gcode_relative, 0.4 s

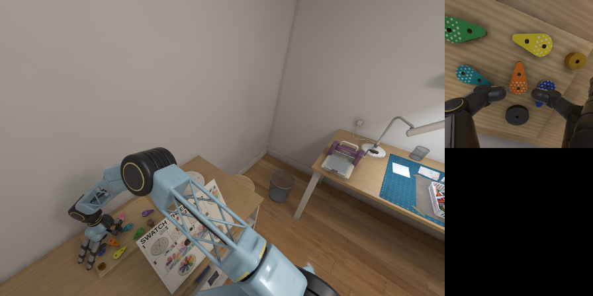R 535 667 830, -2 1 -100, -81 58 2, 42, tips 0 -34 158, 30 124 157, 0 31 161, -30 124 157. Base. Camera 24 189 1757, 77 -15 -63, -19 -98 0

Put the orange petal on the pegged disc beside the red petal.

G91 G1 X0.4 Y0.5 Z-14.2 A0.0 B-0.2 C0.0 S42.7
